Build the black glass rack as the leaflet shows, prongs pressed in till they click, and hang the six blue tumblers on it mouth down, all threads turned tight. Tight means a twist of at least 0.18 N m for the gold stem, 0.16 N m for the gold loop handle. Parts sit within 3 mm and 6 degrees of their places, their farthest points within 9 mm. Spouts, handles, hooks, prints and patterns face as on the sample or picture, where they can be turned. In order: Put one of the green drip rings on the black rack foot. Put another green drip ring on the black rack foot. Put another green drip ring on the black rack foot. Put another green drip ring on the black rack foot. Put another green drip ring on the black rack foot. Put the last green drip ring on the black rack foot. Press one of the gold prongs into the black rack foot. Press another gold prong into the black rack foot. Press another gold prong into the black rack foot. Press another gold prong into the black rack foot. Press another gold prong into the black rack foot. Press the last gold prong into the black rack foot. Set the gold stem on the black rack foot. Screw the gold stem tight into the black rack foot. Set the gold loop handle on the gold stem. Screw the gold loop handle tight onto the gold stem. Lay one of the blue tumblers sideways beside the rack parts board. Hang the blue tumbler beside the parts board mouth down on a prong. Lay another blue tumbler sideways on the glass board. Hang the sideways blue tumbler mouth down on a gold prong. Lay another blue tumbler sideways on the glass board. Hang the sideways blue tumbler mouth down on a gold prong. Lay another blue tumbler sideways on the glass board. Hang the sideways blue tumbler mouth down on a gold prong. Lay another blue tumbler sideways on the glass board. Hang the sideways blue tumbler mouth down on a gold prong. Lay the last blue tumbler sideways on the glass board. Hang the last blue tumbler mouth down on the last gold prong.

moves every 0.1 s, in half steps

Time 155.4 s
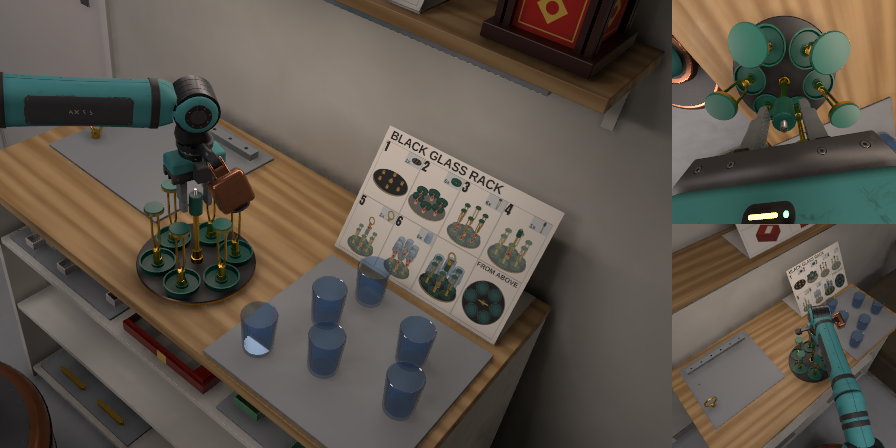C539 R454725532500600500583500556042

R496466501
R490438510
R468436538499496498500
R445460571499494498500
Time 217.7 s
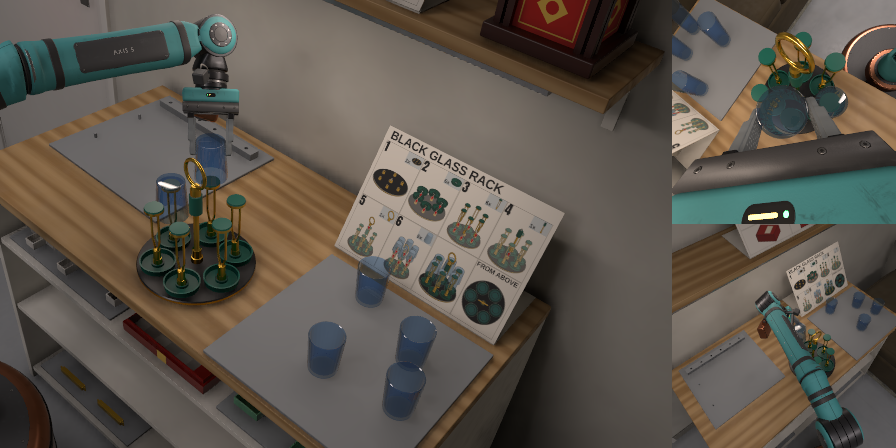C539 R460706550507579439401500488061

hold
R497522500
R500548500
R500578500
R500590500
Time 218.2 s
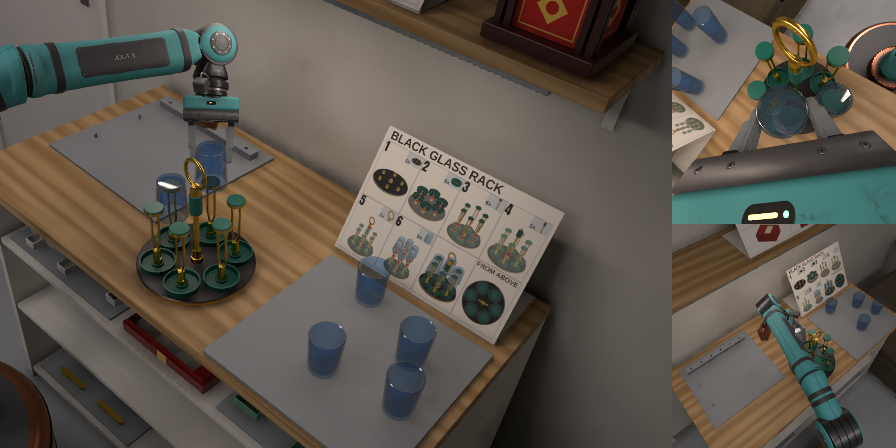C539 R460712550507579439401500488061

R497588500
R496578498
R496558501
R497542500
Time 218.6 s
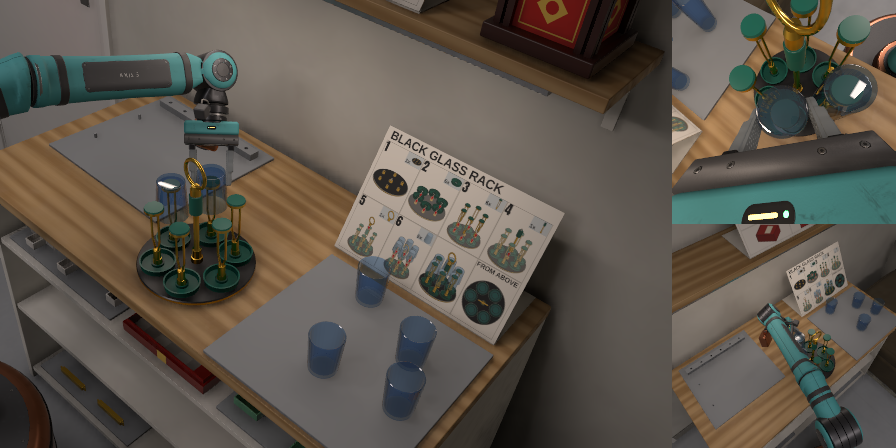C539 R460726550507579439401500488061

R497522500
hold
R497500500
hold
hold
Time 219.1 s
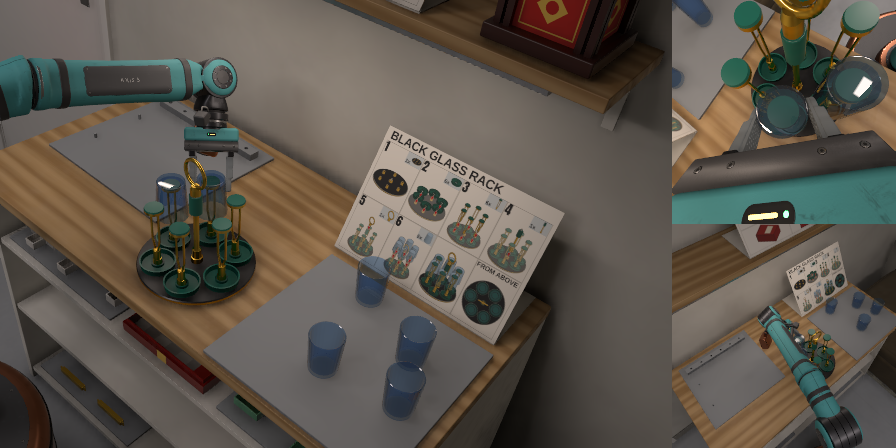C539 R460729550507579439401500488061

R497500500500500500510
R497500500500500500509
hold
hold
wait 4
